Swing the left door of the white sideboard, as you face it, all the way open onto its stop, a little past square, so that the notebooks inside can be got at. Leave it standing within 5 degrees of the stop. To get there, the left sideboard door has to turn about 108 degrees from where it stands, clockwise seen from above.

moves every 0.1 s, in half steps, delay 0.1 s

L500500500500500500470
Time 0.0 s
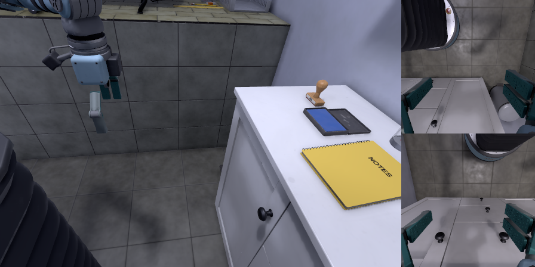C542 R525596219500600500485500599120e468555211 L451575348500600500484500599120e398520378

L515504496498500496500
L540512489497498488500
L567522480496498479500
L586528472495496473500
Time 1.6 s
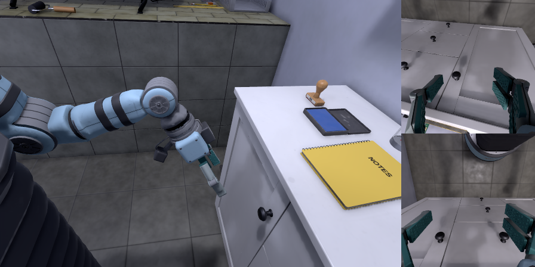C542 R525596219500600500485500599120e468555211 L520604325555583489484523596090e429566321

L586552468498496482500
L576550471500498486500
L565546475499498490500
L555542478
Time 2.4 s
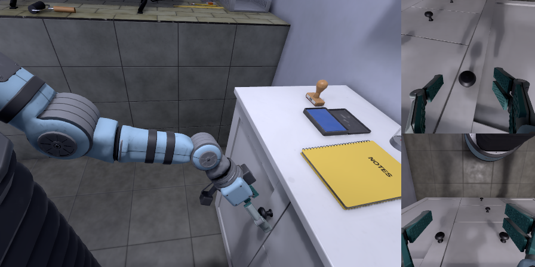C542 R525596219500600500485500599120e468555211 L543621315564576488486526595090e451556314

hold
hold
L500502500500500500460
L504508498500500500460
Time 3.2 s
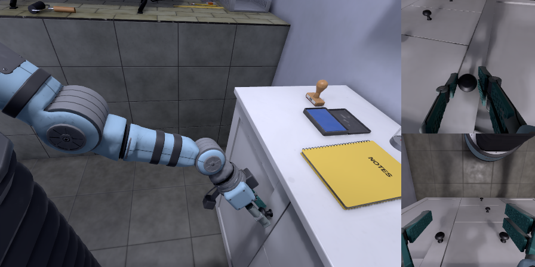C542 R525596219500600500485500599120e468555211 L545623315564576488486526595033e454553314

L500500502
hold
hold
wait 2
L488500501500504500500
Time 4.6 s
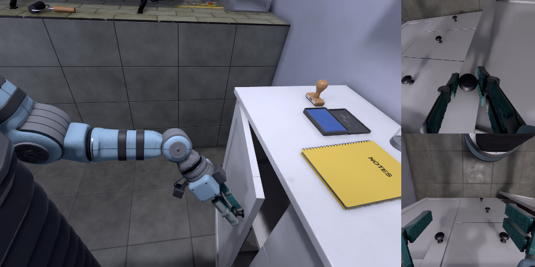C542 R525596219500600500485500599120e468555211 L521622316560575473510526596033e426567321

L406502529502528504500
L403502535502530504500
L407502539502530504500
L408502546502530502500
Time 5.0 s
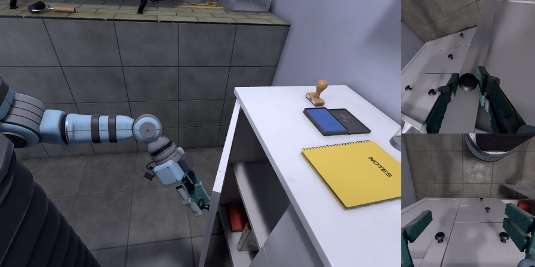C542 R525596219500600500485500599120e468555211 L501622322553575460531526591033e411566334

L414502548502528502500
L419502551502528504500
L427502552502526504500
L445502542504520502500
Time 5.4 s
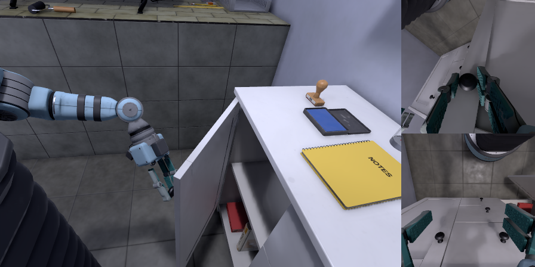C542 R525596219500600500485500599120e468555211 L483622333543575450550526582033e402560346

L460502534504514502500
L480502518
L493502507502502502500
hold
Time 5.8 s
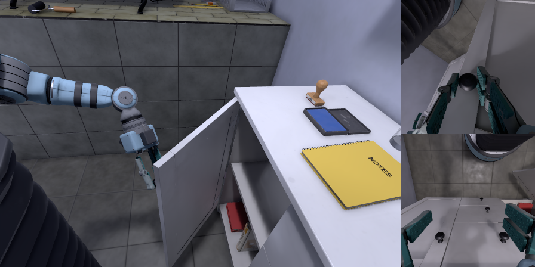C542 R525596219500600500485500599120e468555211 L476622338538576447557526578033e401558350

hold
L500502500500500502517
hold
hold
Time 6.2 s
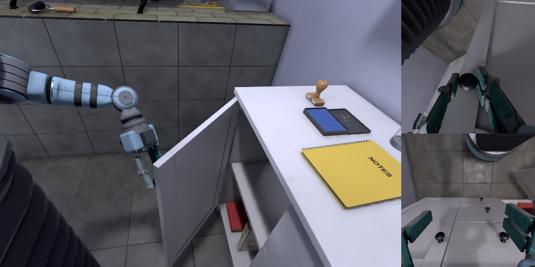C542 R525596219500600500485500599120e468555211 L476622338538576447557526578036e401558350

hold
L500500500
hold
hold
L499478508504500500540
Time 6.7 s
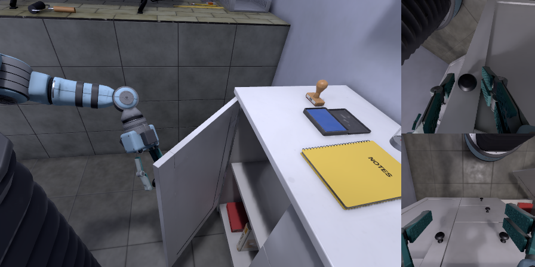C542 R525596219500600500485500599120e468555211 L476623338537576447557526578050e401558350

L500452520506502501540
L500426532510502499540
L502412536512502499540
L504402533514504500532
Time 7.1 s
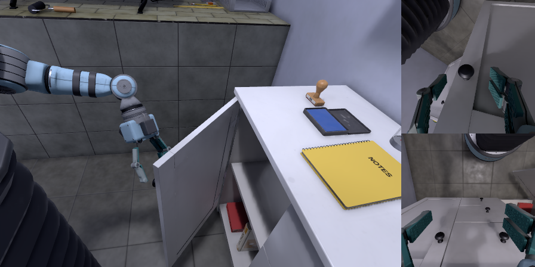C542 R525596219500600500485500599120e468555211 L476611343537579452558521579098e397550359

L509400525516504502500
L523400507516504498500
L540408483517504496500
L556432456515504494500
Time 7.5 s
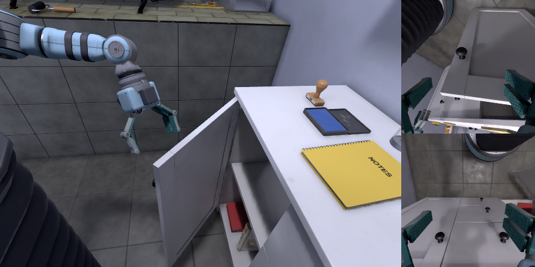C542 R525596219500600500485500599120e468555211 L479590347536585461559511580120e400540368

L568460437511502491500
L573490426509502495500
L569518424508502499500
L553546428507502505500
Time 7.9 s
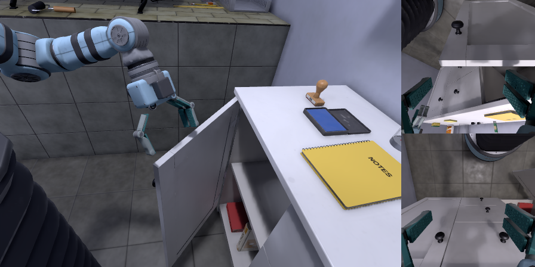C542 R525596220500600500485500599120e468555211 L493584334538587468561502579120e417557350

L529566439507500509500
L504572452509500511500
L479564469511500511500
L459546485513498514500
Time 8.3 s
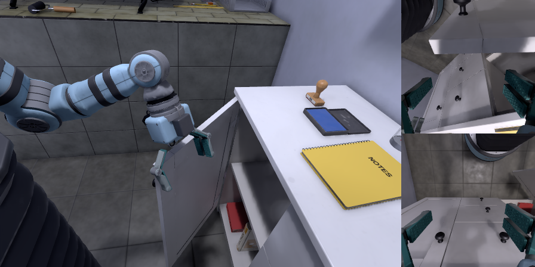C542 R525596219500600500485500599120e468555211 L498598322532591472562502579120e422566331

L448528498513498514500
L437516509511500513500
L429510520509500513500
L417506535510500515500
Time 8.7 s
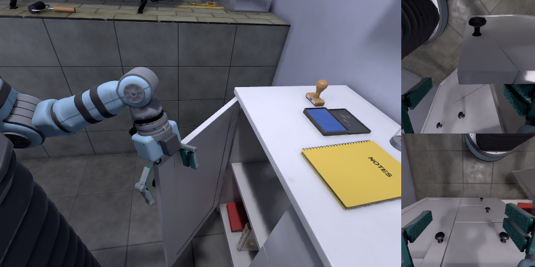C542 R525596219500600500485500599120e468555211 L486603322524595480561501579120e414567330

L410506548510500515500
L406506559512502518500
L411506568512502520500
L418506579514500522500
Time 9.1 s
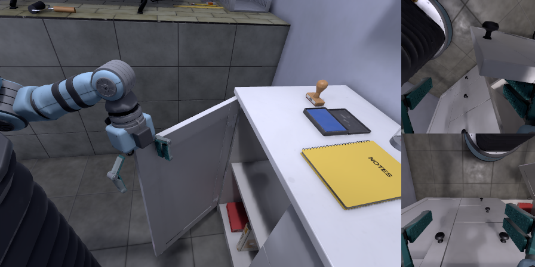C542 R525596219500600500485500599120e468555211 L468604332514598488561501579120e401562343

L423506588516500522500
L433504591518500520500
L438504597520500518500
L446504600520500518500
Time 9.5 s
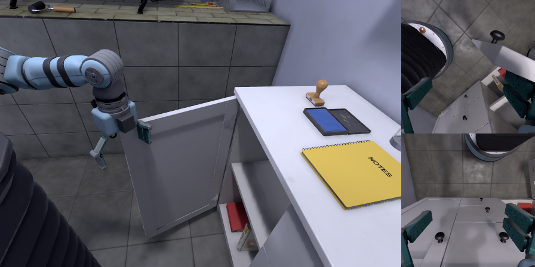C542 R525596219500600500485500599120e468555211 L453605350500600499561501580120e393549359

L454504603520500516500
L462502604520500514500
L467502607519500512500
L475502606517498510500
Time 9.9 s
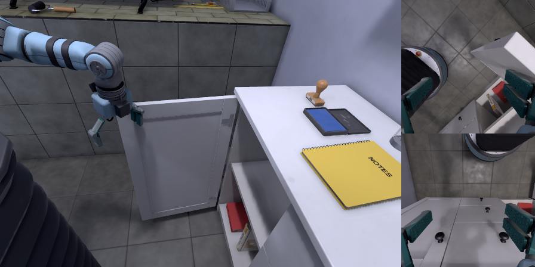C542 R525596219500600500485500599120e468555211 L444606372489599512561497579120e391538368

L480502604517498508500
L487502593515498506500
L493502580513500506500
L498500566512500503500
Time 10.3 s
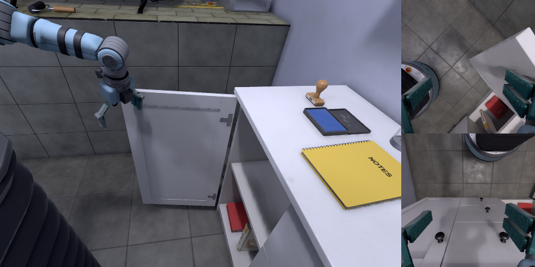C542 R525596219500600500485500599120e468555211 L440607392483596521560493580120e394535371

L497500556512500501500
L499500540510500501500
L501500526
L503500512504502498500
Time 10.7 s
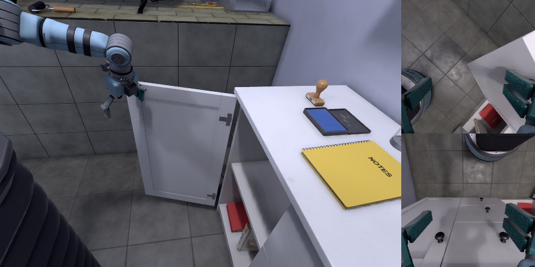C542 R525596219500600500485500599120e468555211 L440607403481595526560490579120e396535371

L501500506
hold
hold
L499500472
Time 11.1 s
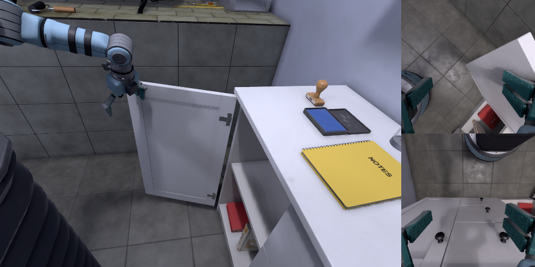C542 R525596219500600500485500599120e468555211 L440607404482594528561488578119e396535371

L499500439
L498500411
L498500401
L497500409
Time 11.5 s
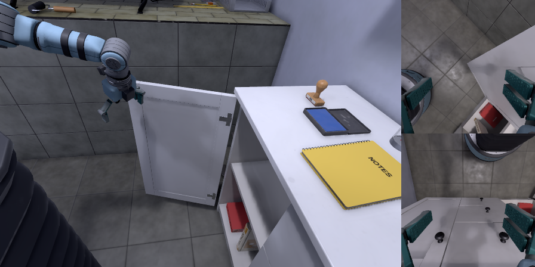C542 R525596220500600500485500599120e468555211 L440607391483594529561487578120e391538368

L498502433
L500502464
L502502486498498502500
hold
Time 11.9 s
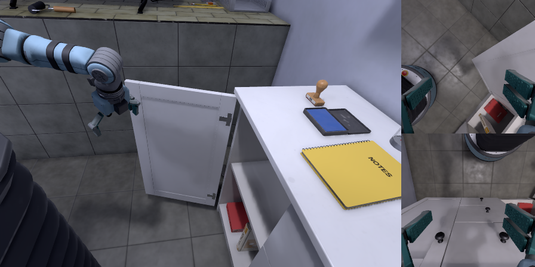C542 R525596219500600500485500599120e468555211 L440607380483594529561487578120e391543364

hold
hold
hold
hold
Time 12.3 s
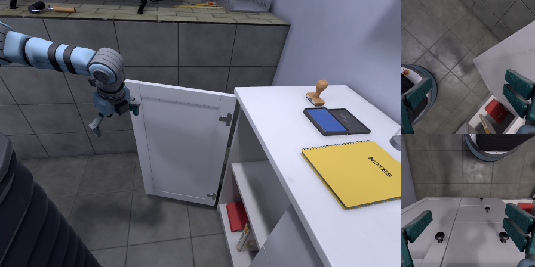C542 R525596219500600500485500599120e468555211 L440607379482594528560488579120e391543364

hold
hold
hold
hold
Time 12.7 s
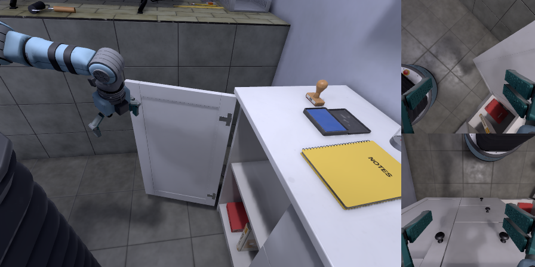C542 R525596219500600500485500599120e468555211 L440607379482594528560488579120e391543364

hold
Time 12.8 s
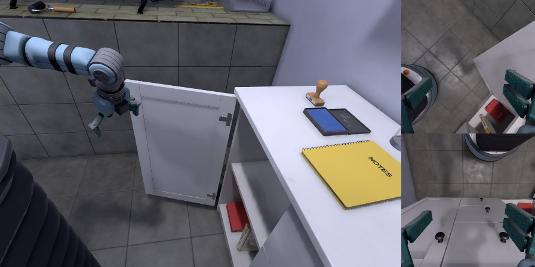C542 R525596219500600500485500599120e468555211 L440607379482594528560488579120e391543364

hold
hold
hold
hold
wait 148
done
